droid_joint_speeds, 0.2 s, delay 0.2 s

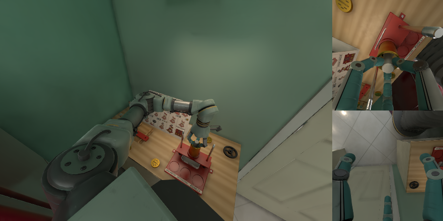R joints 80 59 -66 123 -136 135 126, 399 -289 338, 0 0 -100, 37 93 0, 142, tips 0 -82 147, 71 41 147, -71 41 147. L joints 72 40 -78 107 -141 117 -82, 468 187 210, -2 0 -100, -31 -95 1, 20, tips 0 19 145, 15 -8 145, -15 -9 145. Torso joints 457. Base. Head 44 39. Camera 88 58 743, 56 53 -64, 69 -72 0

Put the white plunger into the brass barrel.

[0.00, 0.00, 0.00, 0.00, 0.00, 0.00, 0.00, 0.00, 0.000, 0.000, 0.000, 0.000, 0.000, 0.000, 0.000, 0.000, 0.000, 0.00, 0.00, 0.00, 0.00, 0.00, 0.00, 0.00, 0.82, 0.000, 0.015, 0.003, 0.010, -0.012, 0.003, -0.007, -0.006, 0.002, 0.000, 0.000, 0.000, 0.00, 0.00, 0.00]
